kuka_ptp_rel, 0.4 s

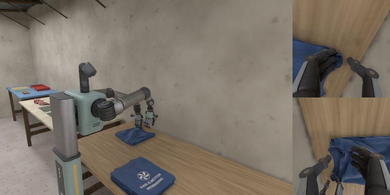R joints 103 3 -123 58 -68 26 -34, 660 -68 117, 3 0 -100, -100 -2 -3, 50, tips 0 -34 145, 23 34 146, 0 33 147, -23 33 146. L joints 90 7 -123 44 -58 16 -31, 731 152 26, 18 -1 -98, 95 25 17, 28, tips 0 24 145, 23 -22 146, 0 -22 146, -23 -22 147. Torso joints 722. Base. Camera -540 -1180 804, 69 68 -24, 70 -71 1

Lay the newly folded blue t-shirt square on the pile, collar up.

R: GRIP(50.1)
L: PTP_REL {A1 0.15, A2 0.61, A3 0.38, A4 1.40, A5 -0.02, A6 -0.80, A7 0.47}
L: GRIP(14.6)
L: SET_thumb({thumb_x 0.0, thumb_y -4.4, thumb_z -0.1})
L: SET_index({index_x 0.0, index_y 5.0, index_z 0.0})
L: SET_middle({middle_x 0.0, middle_y 5.5, middle_z 0.0})
L: SET_ring({ring_x 0.0, ring_y 6.5, ring_z -0.2})
